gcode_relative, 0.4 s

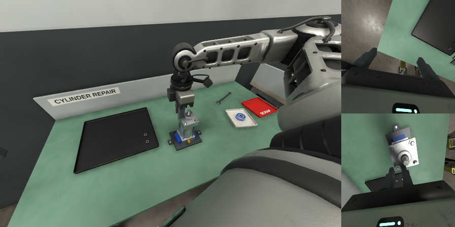R 360 -249 159, 0 0 -100, -96 28 0, 20. L 395 257 253, 0 0 -100, 0 -100 0, 110. Base. Head -33 45. Camera 108 -44 477, 59 -39 -71, -54 -84 0

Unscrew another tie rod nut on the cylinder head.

T1 G91 G1 X2.8 Y-3.5 Z0.7 A0.0 B0.1 C-48.2 S20.0
